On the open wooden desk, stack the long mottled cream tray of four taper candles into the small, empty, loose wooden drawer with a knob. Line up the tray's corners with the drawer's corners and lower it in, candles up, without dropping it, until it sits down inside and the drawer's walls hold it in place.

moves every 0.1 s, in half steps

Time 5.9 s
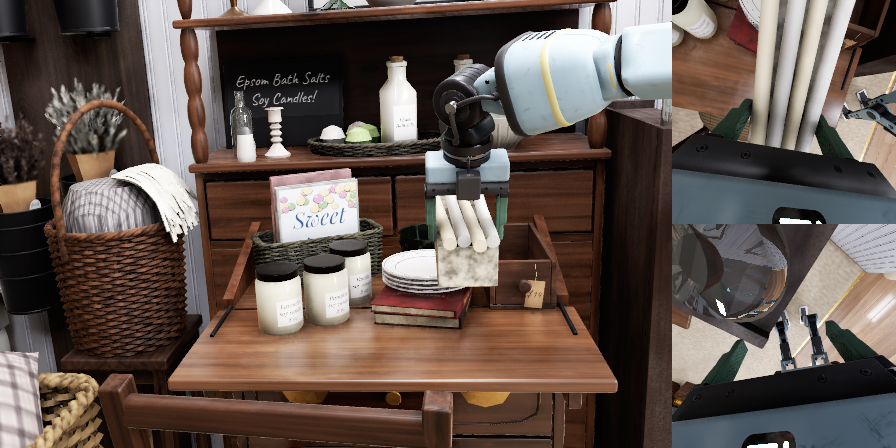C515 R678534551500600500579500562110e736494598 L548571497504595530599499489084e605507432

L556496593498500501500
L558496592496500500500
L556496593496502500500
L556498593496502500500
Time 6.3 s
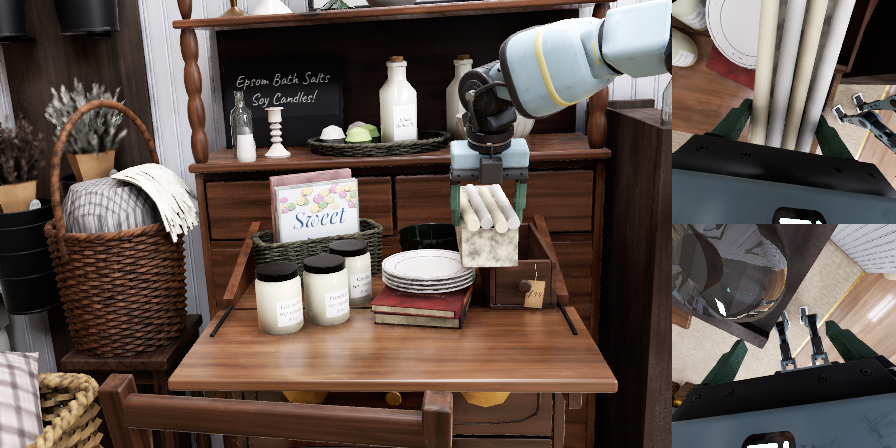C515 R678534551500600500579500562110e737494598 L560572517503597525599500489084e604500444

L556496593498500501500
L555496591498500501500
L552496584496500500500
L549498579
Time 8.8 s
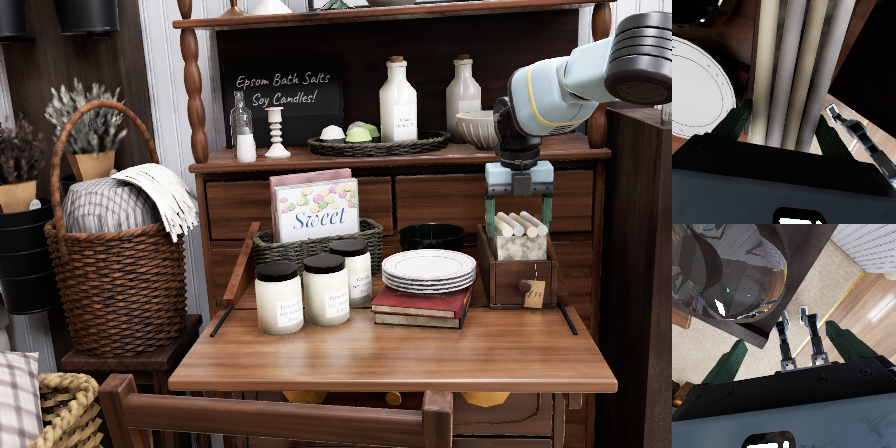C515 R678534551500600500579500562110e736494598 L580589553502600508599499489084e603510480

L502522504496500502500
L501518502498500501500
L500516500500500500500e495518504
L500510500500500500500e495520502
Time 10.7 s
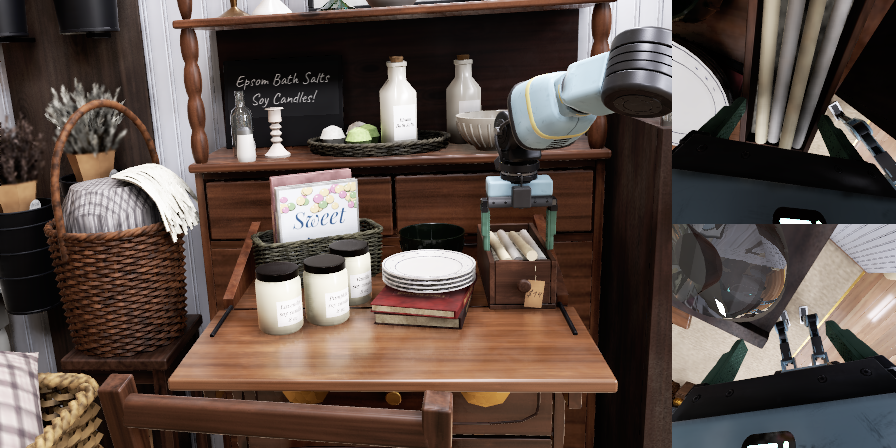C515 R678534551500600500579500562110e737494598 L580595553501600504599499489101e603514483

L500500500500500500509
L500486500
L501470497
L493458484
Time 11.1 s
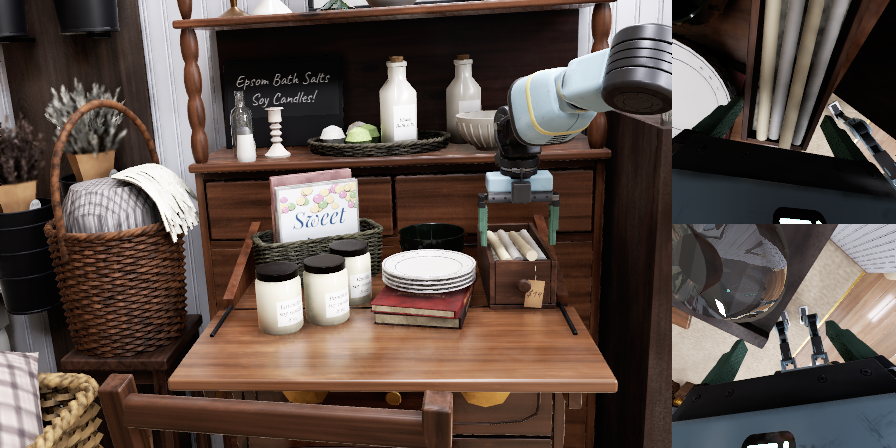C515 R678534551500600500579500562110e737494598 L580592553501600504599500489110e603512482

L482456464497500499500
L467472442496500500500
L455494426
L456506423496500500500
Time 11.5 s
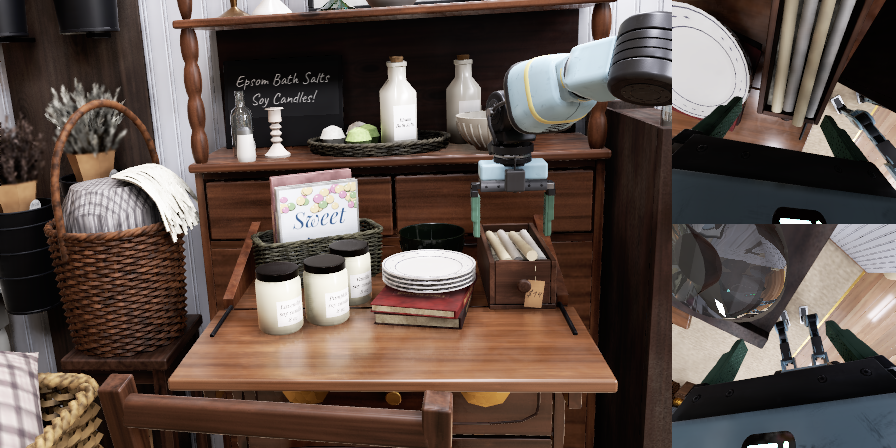C515 R678534551500600500579500562110e737494598 L574586542501600502599500489110e601510472

L463506433496500500500
L471504452
L477504464498500501500
L489502481
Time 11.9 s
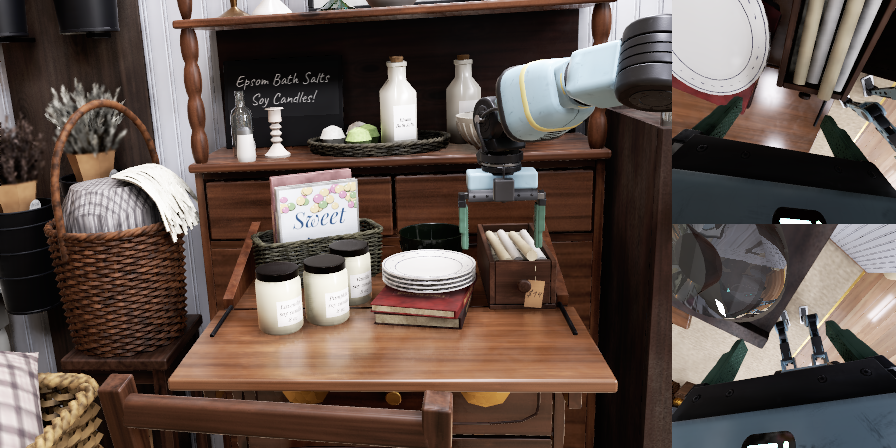C515 R678534551500600500579500562110e737494598 L567587530501600500599499489110e600511464

L497500493
hold
hold
L502518508
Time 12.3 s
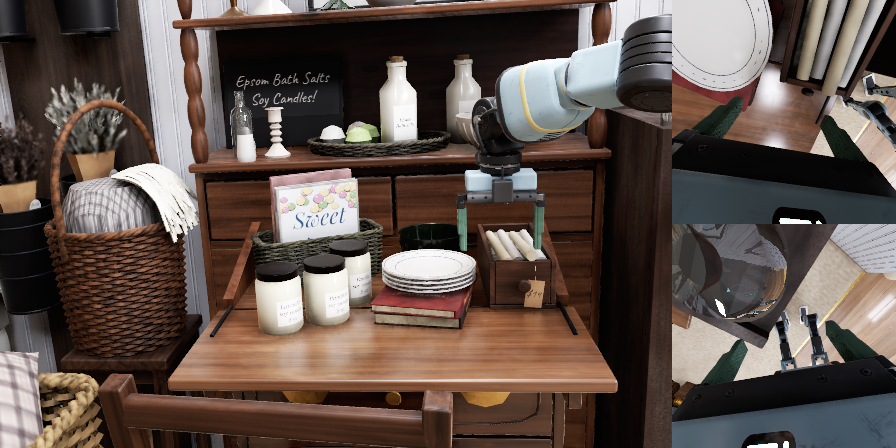C515 R678534551500600500579500562110e737494598 L567587529501600500599499489110e600511463

L500534515
L501534522499500503500
L503524525
L505512524
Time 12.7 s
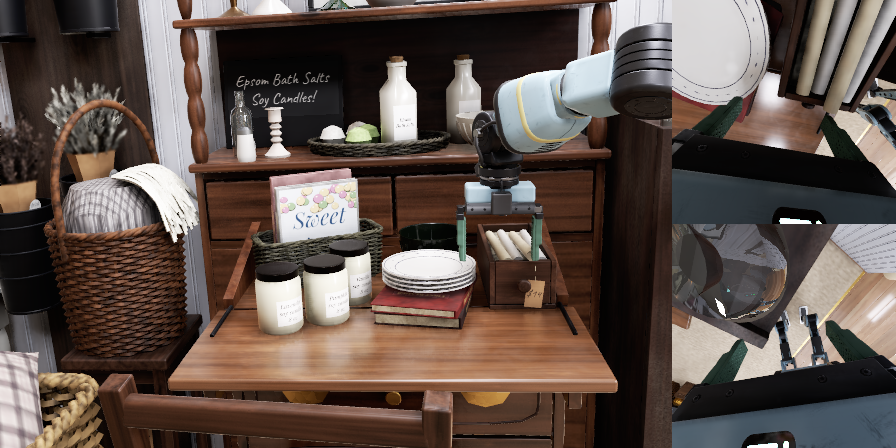C515 R678534551500600500579500562110e737494598 L567594533500600499599500488110e600513469

L504502523
L504500523
L502500519
L501500511
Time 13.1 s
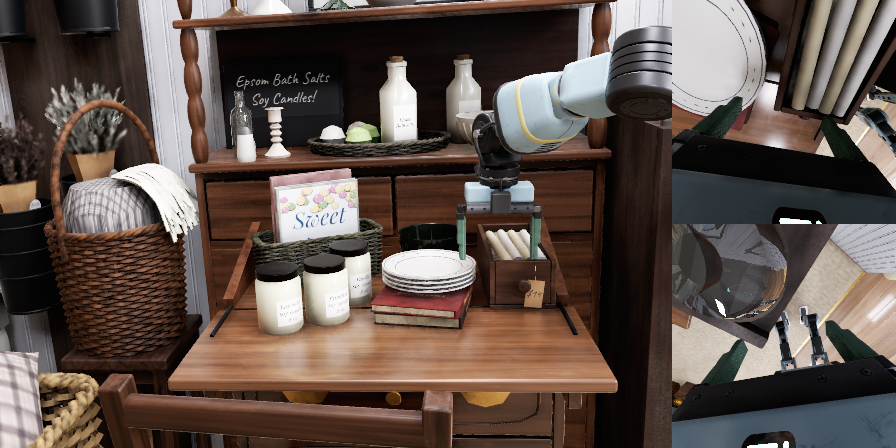C515 R678534551500600500579500562110e737494598 L568594538499600499599500489110e600514473

L501498502
L498490492
L497476484
L496462473
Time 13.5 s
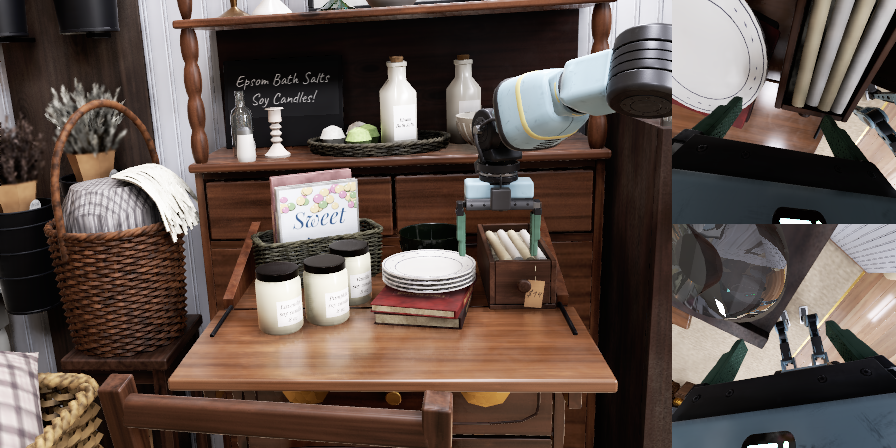C515 R678534551500600500579500562110e737494598 L568591537499600499599500489110e600513472

L496450467
L494438459
L495430456
L496436458
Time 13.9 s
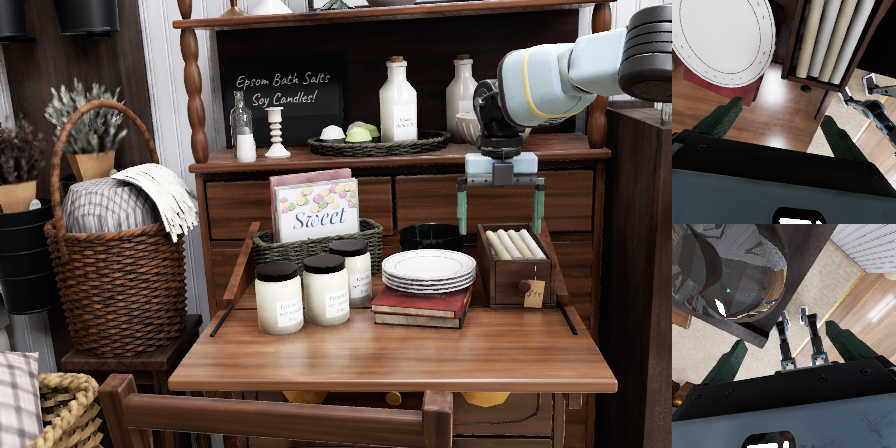C515 R678534551500600500579500562110e737494598 L567578528499600500599501489110e601507462

L495446465
L496458473
L498470481
L499484489
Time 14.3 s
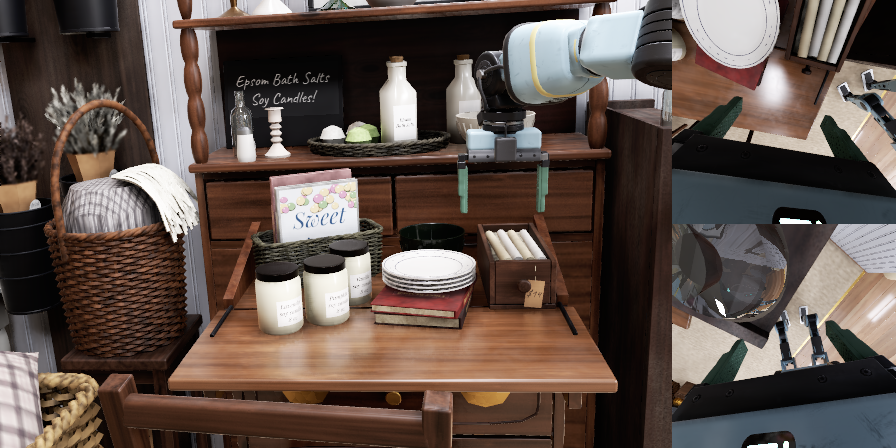C515 R678534551500600500579500562110e737494598 L566569522499600500599501488110e602504455

hold
hold
hold
hold
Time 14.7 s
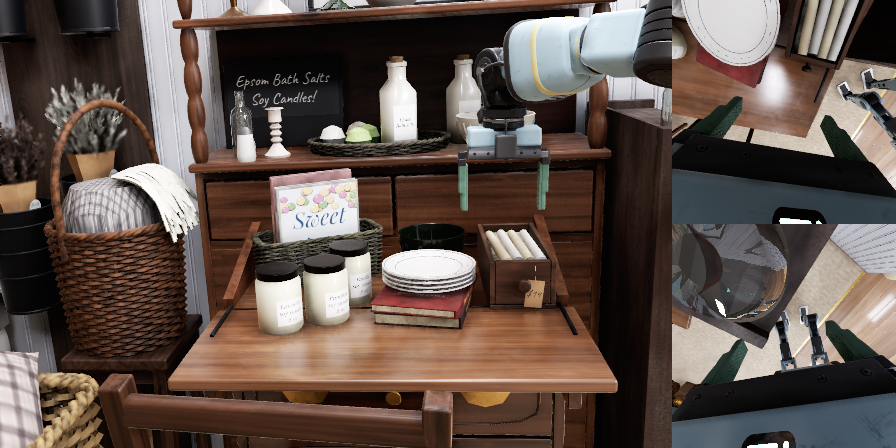C515 R678534551500600500579500562110e737494598 L566568522499600499599500488110e602503455

hold
hold
hold
hold
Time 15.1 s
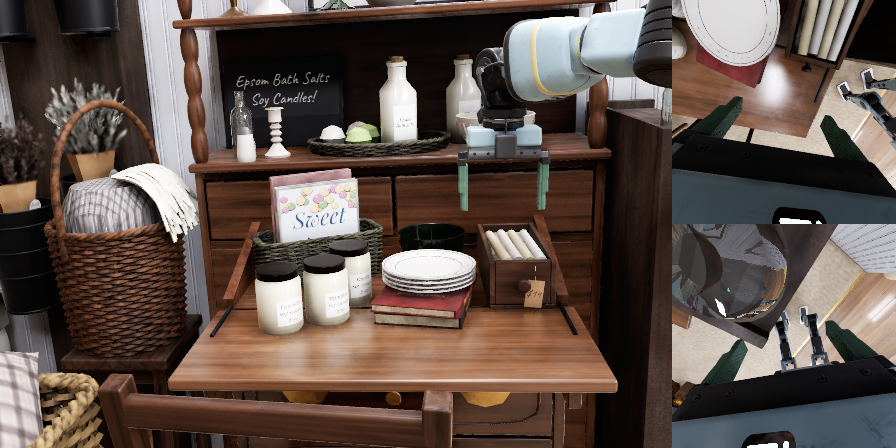C515 R678534551500600500579500562110e737494598 L566568522499600499599500488110e602503455

done
